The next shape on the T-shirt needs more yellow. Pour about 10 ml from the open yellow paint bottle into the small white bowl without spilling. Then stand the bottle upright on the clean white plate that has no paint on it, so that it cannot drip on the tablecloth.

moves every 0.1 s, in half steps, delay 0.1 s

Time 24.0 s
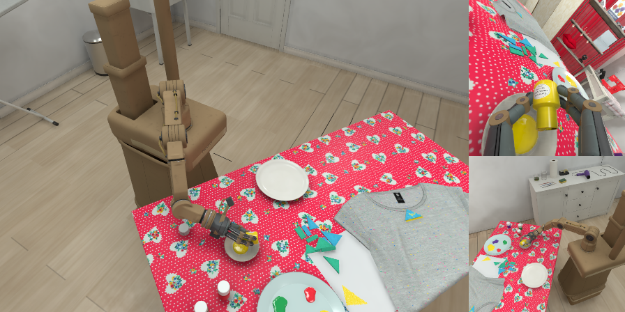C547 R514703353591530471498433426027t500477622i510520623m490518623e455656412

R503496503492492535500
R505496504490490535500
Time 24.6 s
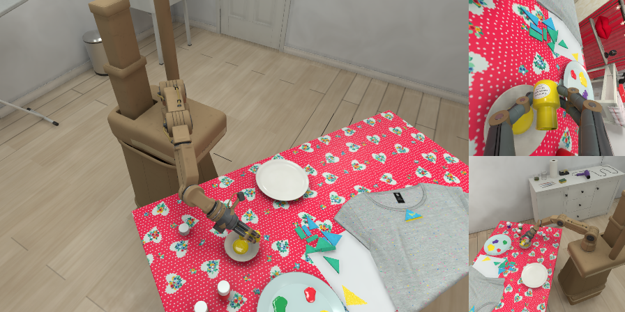C547 R515702355576560475534431436027t500477622i510520623m490518623e460644414

R498496506487484530500
R500496506485482529500
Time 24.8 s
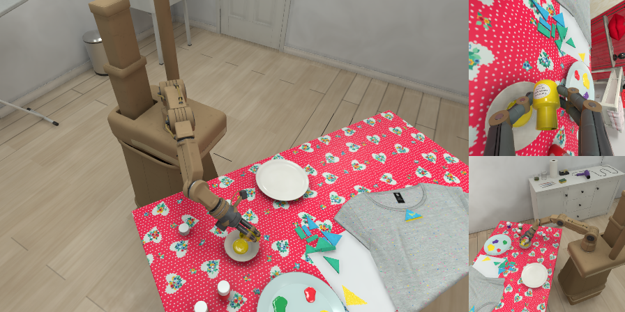C547 R515702355569568476546433442027t500477622i510520623m490518623e462641415

R499494504484480529500
R498494506484480529500
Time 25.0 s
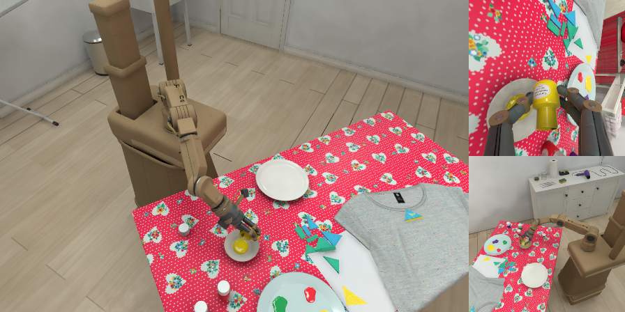C547 R515701356563574477557436449027t500477622i510520623m490518623e463640416

R499494510482480526500
R502492515483478524500
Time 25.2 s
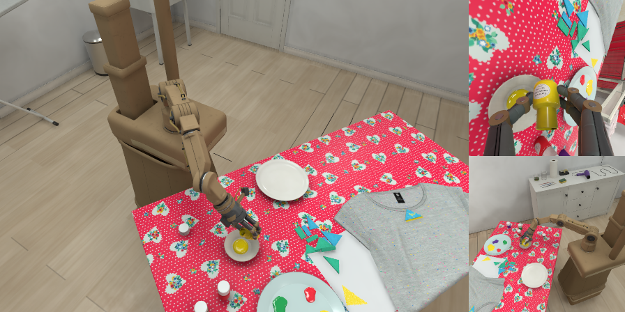C547 R515701357557579477568439458027t500477622i510520623m490518623e465639417

R504490524483476522500
R509488534483474522500
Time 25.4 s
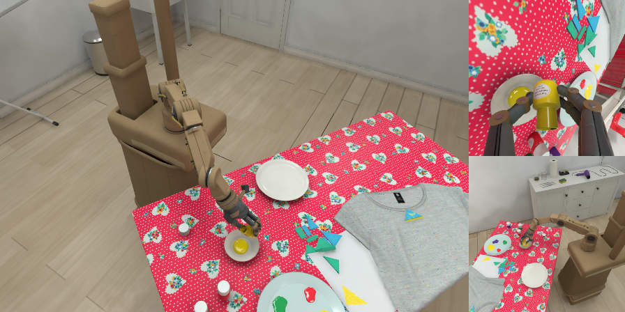C547 R515700359551582476576443469027t500477622i510520623m490518623e466636418

R515488544483474522500
R520488554484474520500
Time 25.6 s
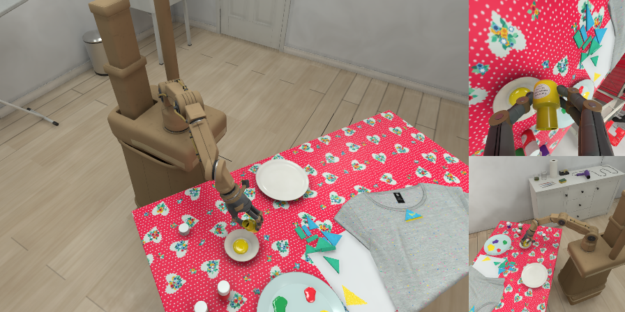C547 R516699363547585475584449481027t500477622i510520623m490518623e468631421

R526488562484472518500
R530490569484472518500
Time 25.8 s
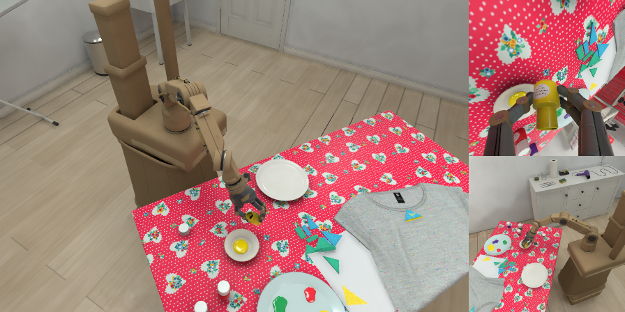C547 R519697369543587474589454493027t500477622i510520623m490518623e470626425

R533492574483472516500
R536494577485470516500
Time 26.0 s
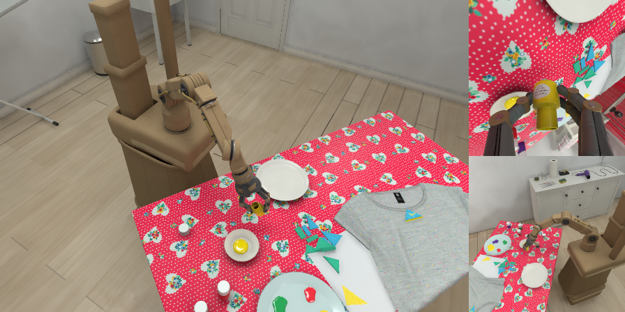C547 R522696377539588472592461505027t500477622i510520623m490518623e472622429

R538496577485470516500
R539498576485470515500
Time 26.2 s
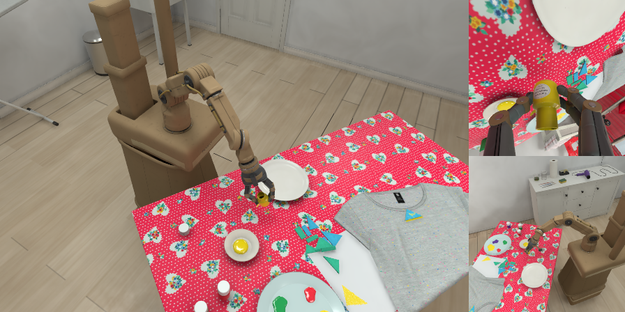C547 R526696386537588471593467519027t500477622i510520623m490518623e475618435

R539500574486468513500
R540502572486468513500
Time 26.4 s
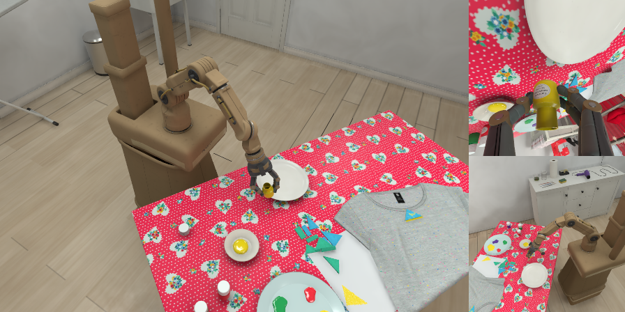C547 R531695394535588470591474531027t500477622i510520623m490518623e477616439

R537506567486468513500
R535508560487468511500
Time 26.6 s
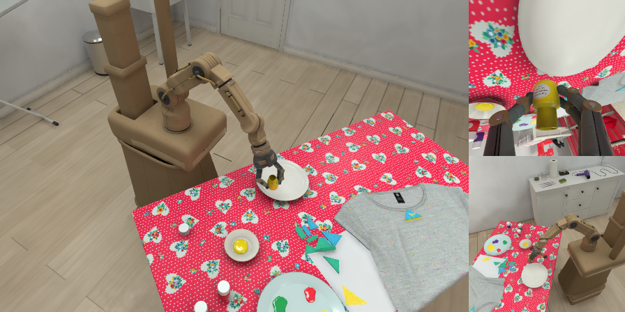C547 R535696402535588469588481544027t500477622i510520623m490518623e479615444

R533510553487466511500
R528512548488466511500
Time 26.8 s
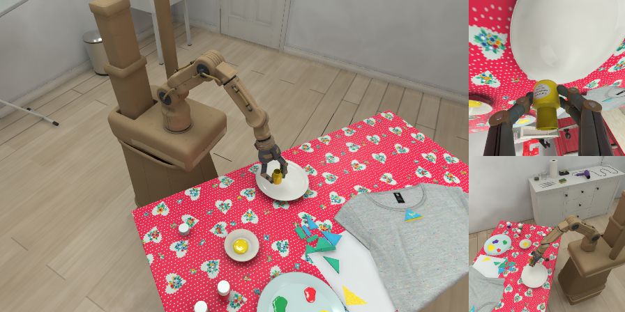C547 R539697409535588468582488555027t500477622i510520623m490518623e482615447

R522512540489468509500
R520514533490470507500
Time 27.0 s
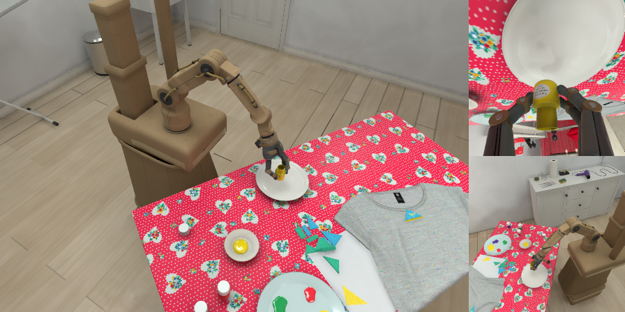C547 R542698414535588468575494566027t500477622i510520623m490518623e484616450

R518524530495480505500
R517530528498490501500
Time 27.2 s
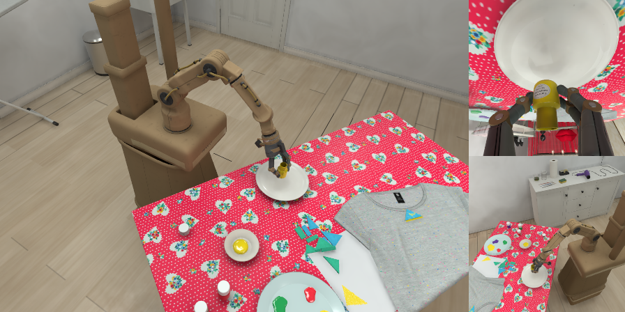C547 R545700417536588468568499573027t500477622i510520623m490518623e486616451

R510530517
R502526507500498500500
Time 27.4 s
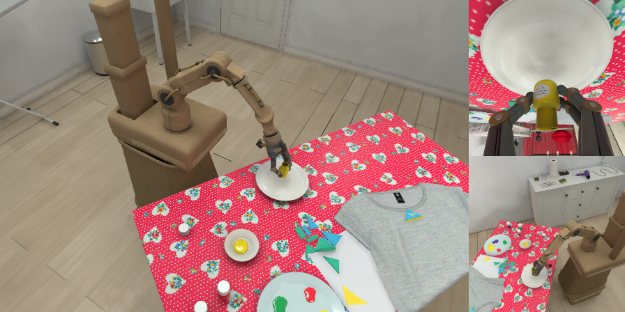C547 R547703420536588468566500575027t500477622i510520623m490518623e488618452

R500516500
hold
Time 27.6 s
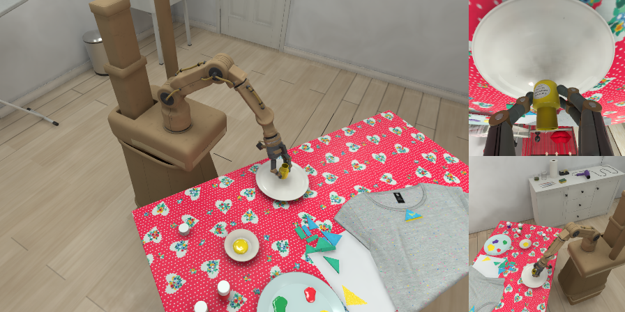C547 R547706421536588468565500576027t500477622i510520623m490518623e489620452

hold
hold
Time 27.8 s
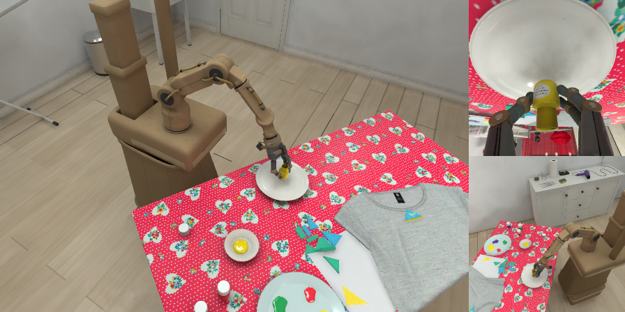C547 R547706421536588469565500576027t500477622i510520623m490518623e489621452

hold
hold
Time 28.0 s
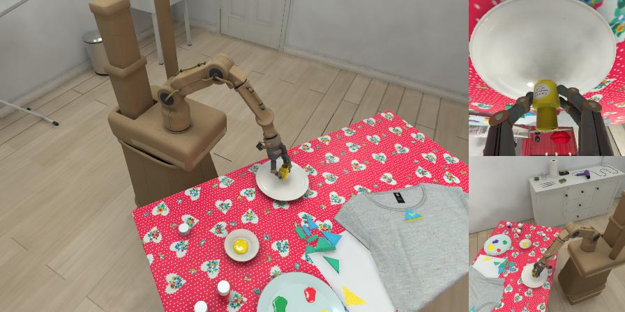C547 R547706421536588469565500576027t500477622i510520623m490518623e489621452

R499498496
hold
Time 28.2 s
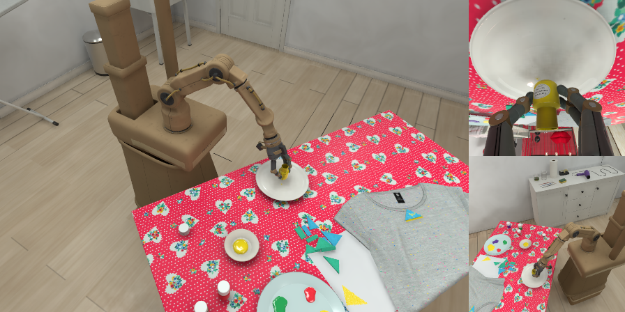C547 R547706421536588469565500576027t500477622i510520623m490518623e489620452

hold
R499500498
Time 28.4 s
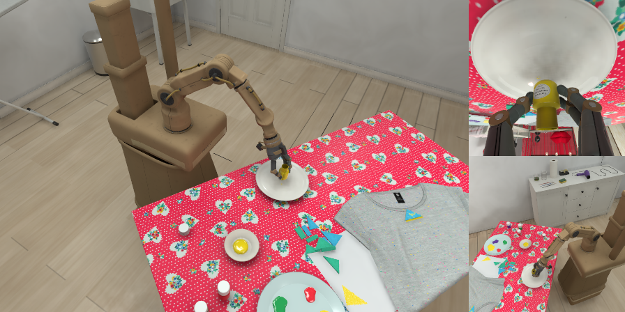C547 R547706420536588469565500576027t500477622i510520623m490518623e489620452

hold
hold
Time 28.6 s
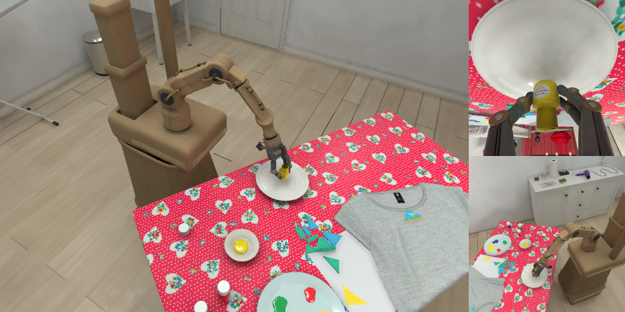C547 R547706420536588469565500576027t500477622i510520623m490518623e489620452

hold
hold
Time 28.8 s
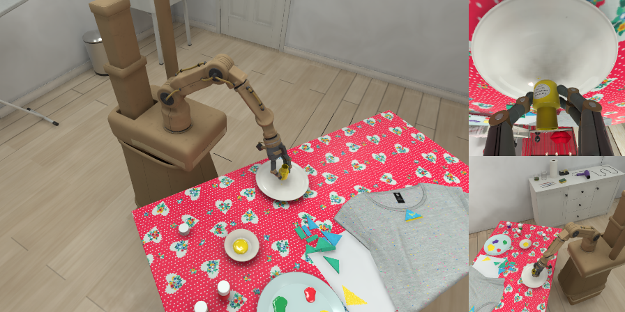C547 R547706420536588469565500576027t500477622i510520623m490518623e489620452

hold
hold
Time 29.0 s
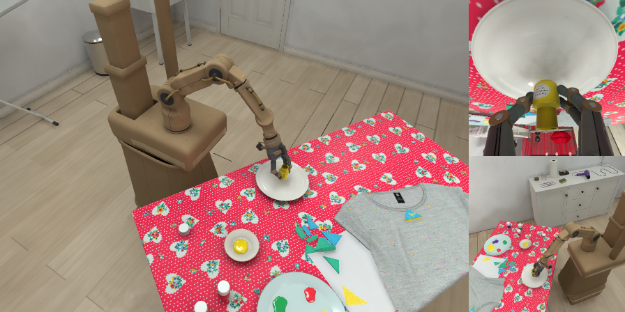C547 R547706420536588469565500576027t500477622i510520623m490518623e489620452

hold
hold
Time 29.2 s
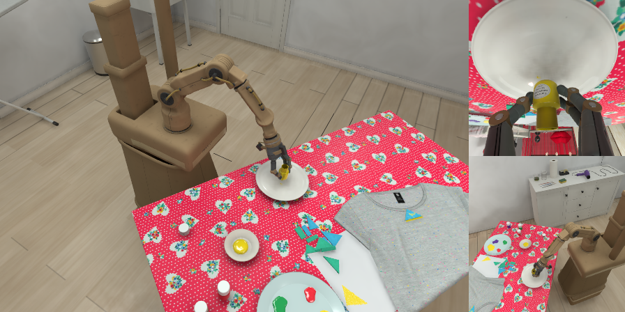C547 R547706420536588469565500576027t500477622i510520623m490518623e489620452

hold
hold
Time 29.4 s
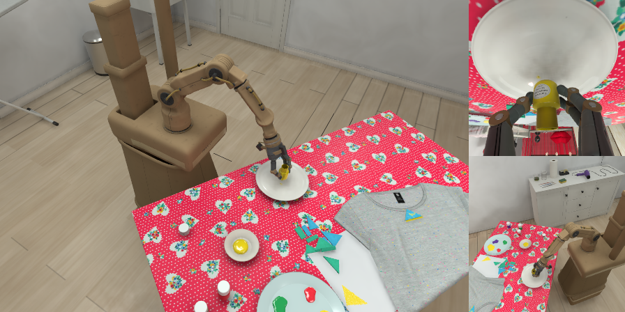C547 R547706420536588469565500576027t500477622i510520623m490518623e489620452

hold
hold
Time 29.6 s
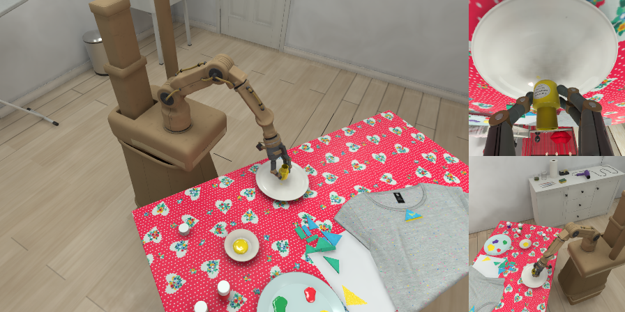C547 R547706420536588469565500576027t500477622i510520623m490518623e489620452

hold
hold
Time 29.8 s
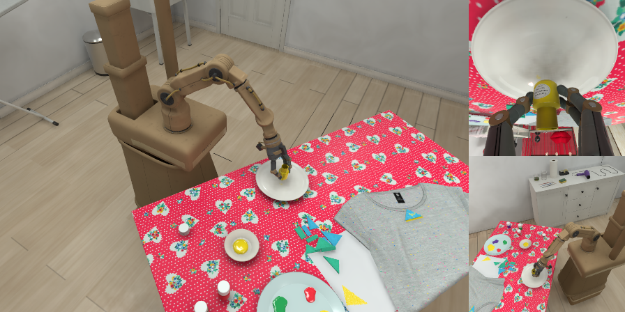C547 R547706420536588469565500576027t500477622i510520623m490518623e489620452

hold
hold
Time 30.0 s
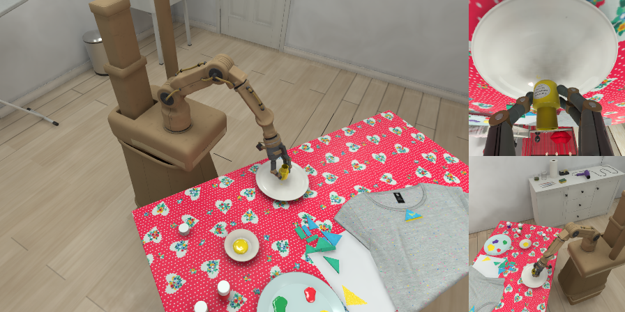C547 R547706420536588469565500576027t500477622i510520623m490518623e489620452

R500504500
R500510500
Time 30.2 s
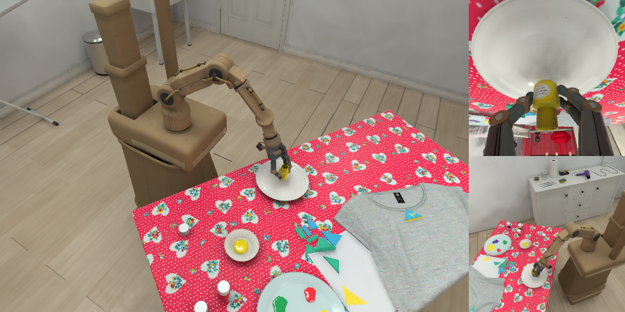C547 R547706420536588469565500576027t500477622i510520623m490518623e489620452

R499516498
R499520498
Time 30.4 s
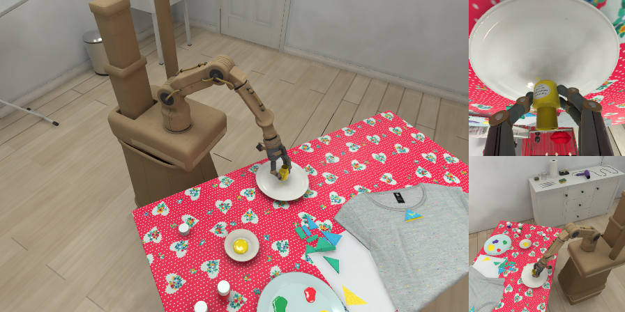C547 R547708420536588469565500576027t500477622i510520623m490518623e490621452

R498520499
R500516500
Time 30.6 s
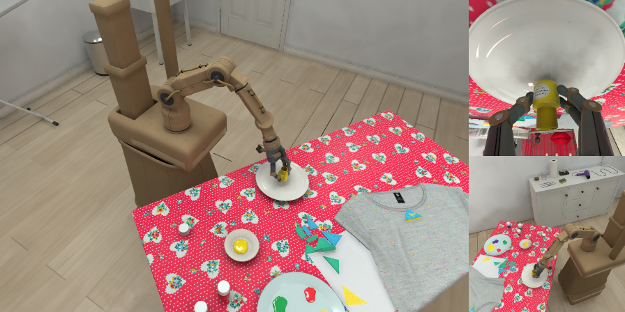C547 R547710420536588469565500576027t500477622i510520623m490518623e491622452

R501512498
R501508498
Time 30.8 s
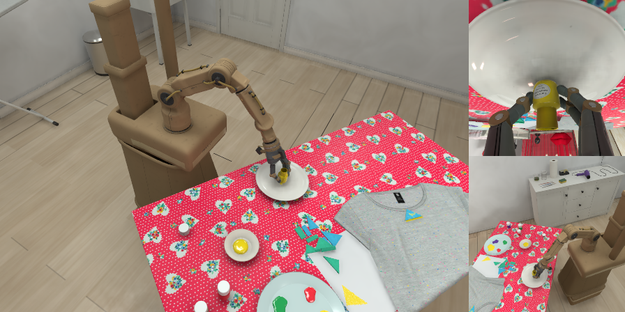C547 R547712420536588469565500576027t500477622i510520623m490518623e491624451

R499504498
hold
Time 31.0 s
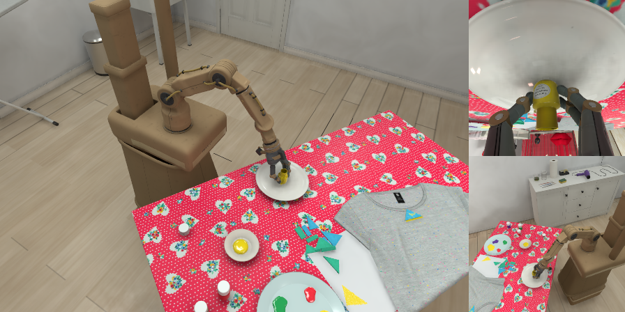C547 R547713420536588469565500576027t500477622i510520623m490518623e492624451

hold
hold
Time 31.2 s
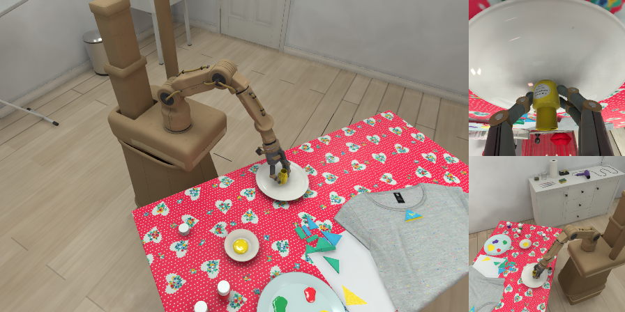C547 R547713420536588469565500576027t500477622i510520623m490518623e492624451

hold
hold
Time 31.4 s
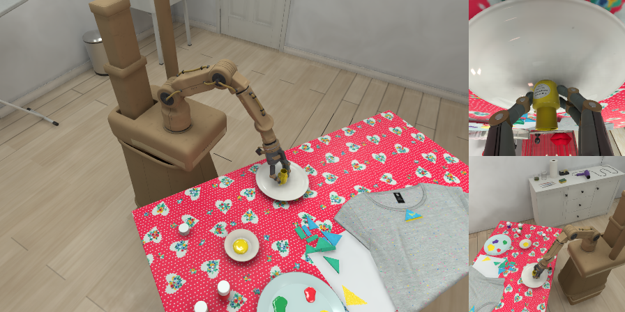C547 R547713420536588469565500576027t500477622i510520623m490518623e492624451

Rt500511497i500491498m500493498
Rt500505499i500496499m500497499
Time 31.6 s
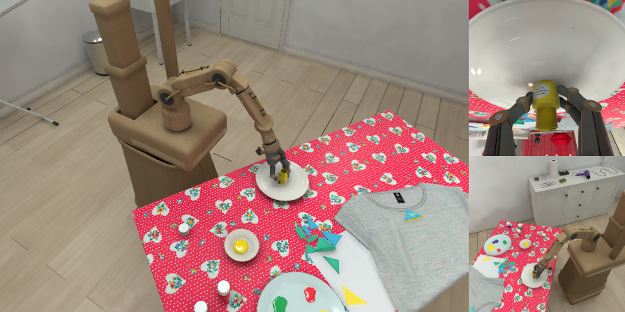C547 R547713420536588469565500576027t500477622i510520623m490518623e492624451

Rt500499500i500501500m500501500
Rt500499500i500501500m500501500
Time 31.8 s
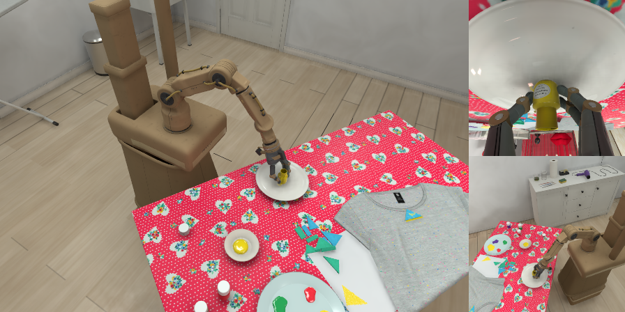C547 R547713420536588469565500576028t500477623i510520624m490519623e492624451

Rt500498500i500502500m500502500
Rt500498500i500502500m500502500
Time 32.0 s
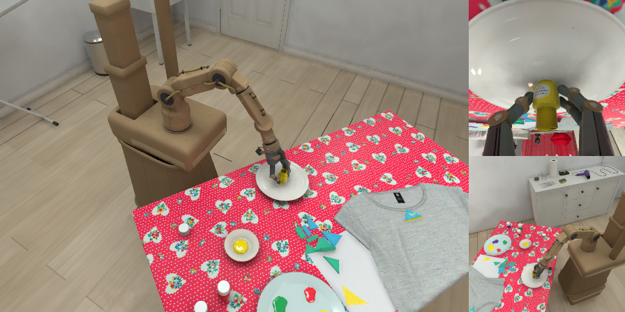C547 R547713420536588469565500576031t500475623i510522624m490520623e492624451

Rt500496500i500505500m500505500
Rt500491500i500510500m500511500
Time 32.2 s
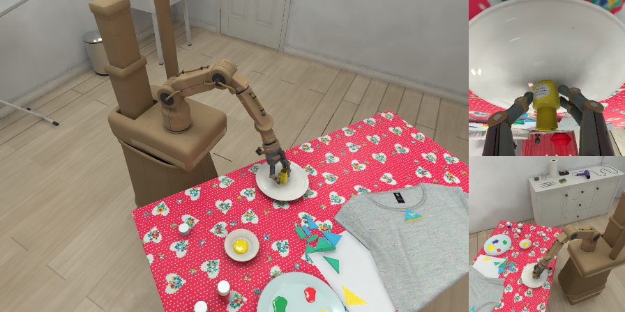C547 R547713420536588469565500576033t500474623i510523624m490521623e492624451

Rt500491499i500511499m500512500
hold
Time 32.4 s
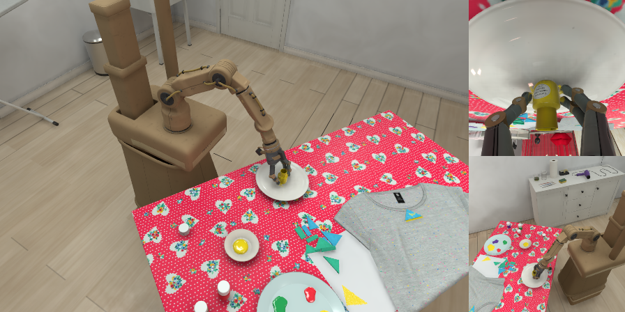C547 R547713420536588469565500576043t500469623i510528624m490527623e492624451

Rt500497500
Ri500502500m500503500
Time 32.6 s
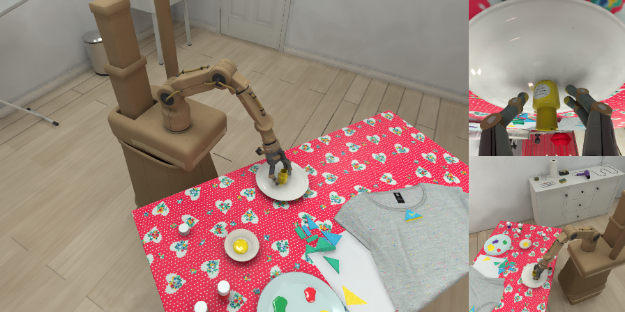C547 R547713420536588469565500576053t500465622i510533623m490532623e492624451

hold
R495488503
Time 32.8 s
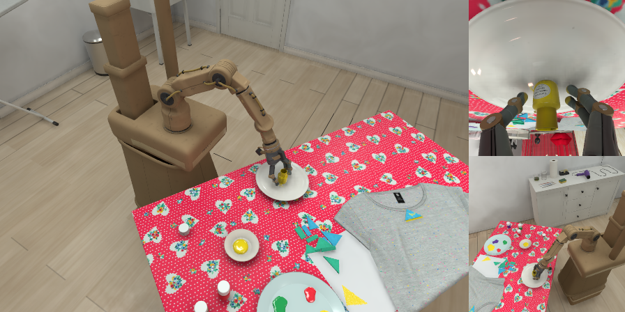C547 R547713420536588469565500576055t500465622i510534623m490534623e492624451

R490474507
R482454513
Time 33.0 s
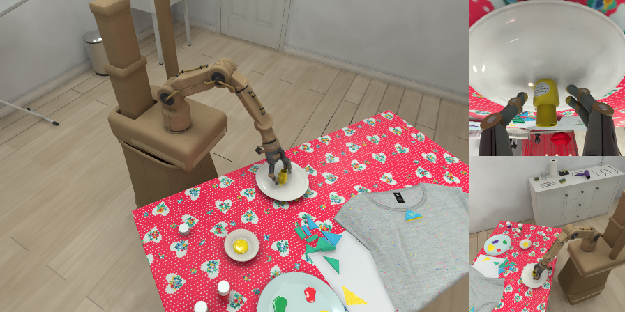C547 R546711421536588469565500576055t500465622i510534623m490534623e491623451

R476436518
R474422519
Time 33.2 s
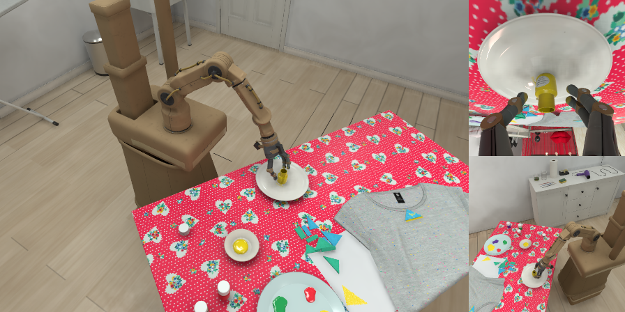C547 R544705423536588469565500576055t500465622i510534623m490534623e488619453

R476412518
R479420517
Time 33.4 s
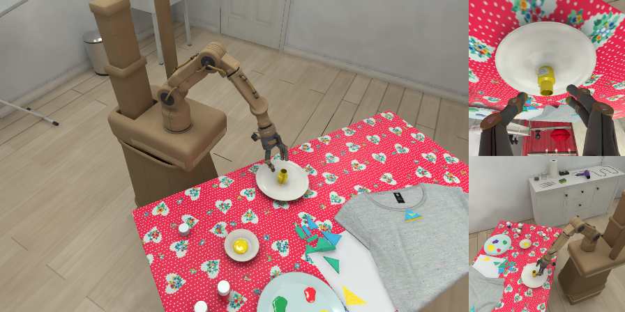C547 R541695425536588468565500576055t500465622i510534623m490534623e483613455

R482434512
R490450507
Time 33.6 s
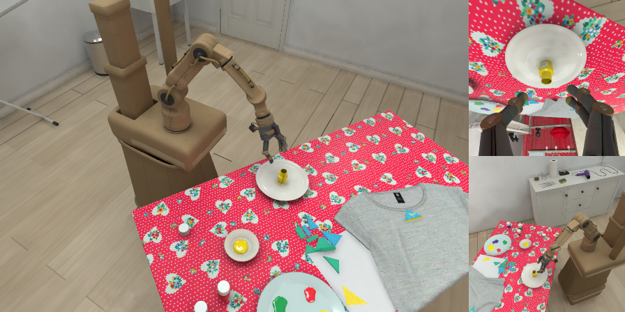C547 R539687427537588469565500576055t500465622i510534623m490534623e478608458

R495468505
R498484501
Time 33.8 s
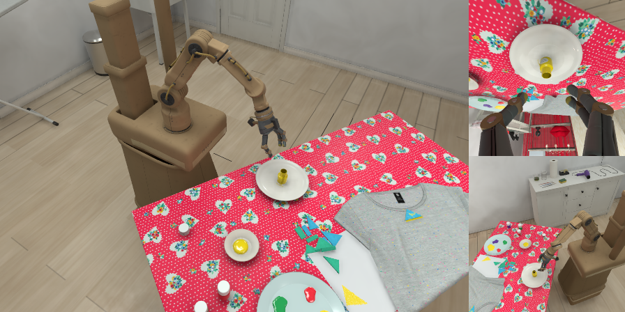C547 R538682428536588469565500576055t500465622i510534623m490534623e474605459

hold
hold
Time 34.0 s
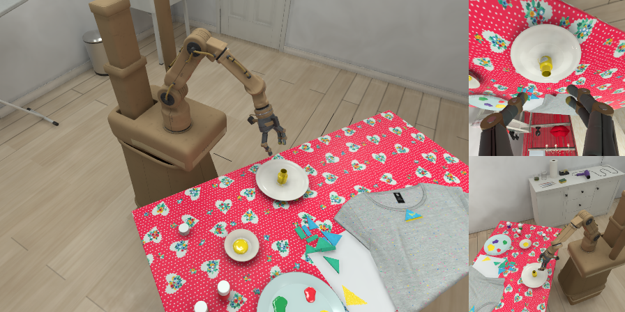C547 R538681428536588469565500576055t500465622i510534623m490534623e473604460

hold
hold
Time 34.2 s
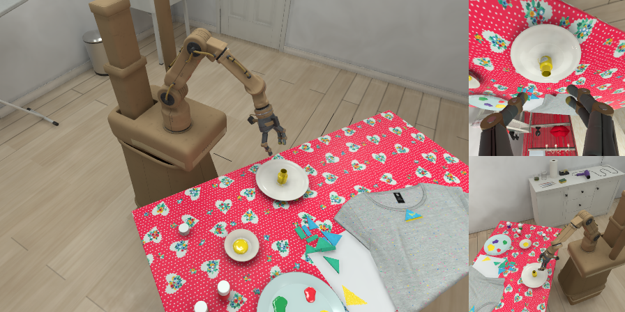C547 R538681428536588469565500576055t500465622i510534623m490534623e473604460

hold
hold
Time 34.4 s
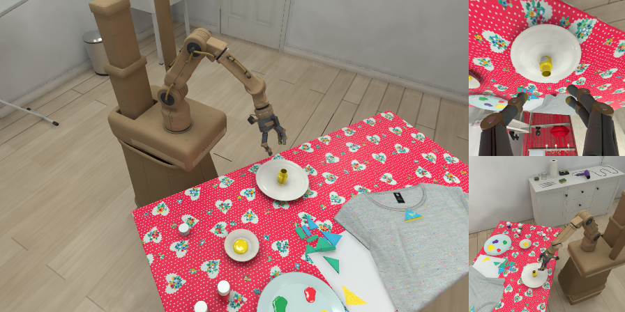C547 R538681428536588469565500576055t500465622i510534623m490534623e473604460

hold
hold
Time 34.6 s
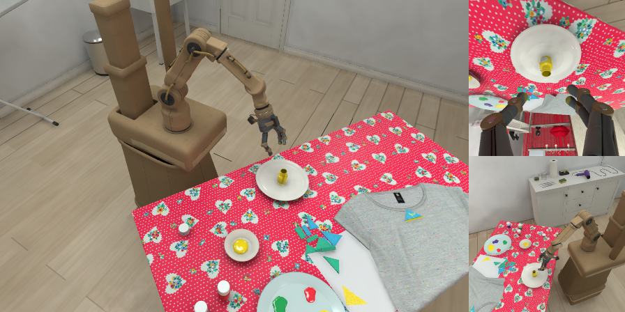C547 R538681428536588469565500576055t500465622i510534623m490534623e473604460

hold
hold
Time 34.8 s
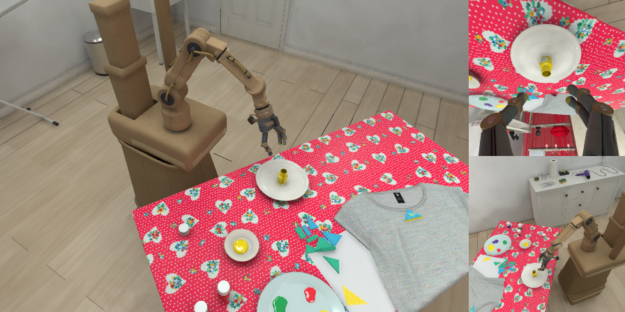C547 R538681428536588469565500576055t500465622i510534623m490534623e473604460

hold
hold
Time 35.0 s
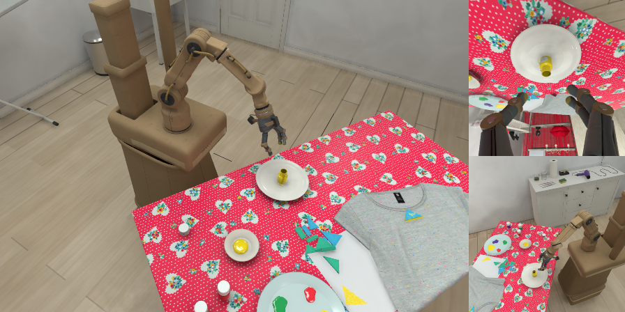C547 R538681428536588469565500576055t500465622i510534623m490534623e473604460

hold
hold
